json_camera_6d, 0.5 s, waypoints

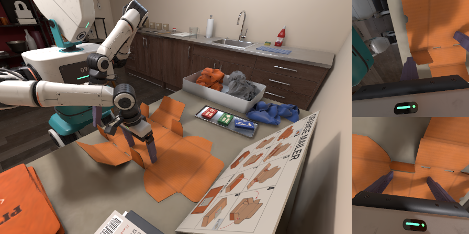R -134 136 640, 6 76 65, -78 -37 50, 119. L -344 29 703, -20 91 37, 78 38 -50, 0. Base. Camera 495, 2 -82 -57
{"right": {"position": [-0.134, 0.136, 0.640], "rotation": [-0.620, 0.541, -0.568, -0.782, -0.369, 0.502], "gripper": 0.119}, "left": {"position": [-0.344, 0.029, 0.703], "rotation": [0.597, -0.188, 0.780, 0.777, 0.379, -0.503], "gripper": 0.000}, "base": [0.000, 0.000, 0.000]}

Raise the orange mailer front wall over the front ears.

{"right": {"position": [-0.134, 0.143, 0.644], "rotation": [-0.624, 0.540, -0.564, -0.779, -0.373, 0.505], "gripper": 0.119}, "left": {"position": [-0.298, 0.015, 0.656], "rotation": [0.593, -0.180, 0.785, 0.781, 0.366, -0.506], "gripper": 0.006}, "base": [0.000, 0.000, 0.000]}
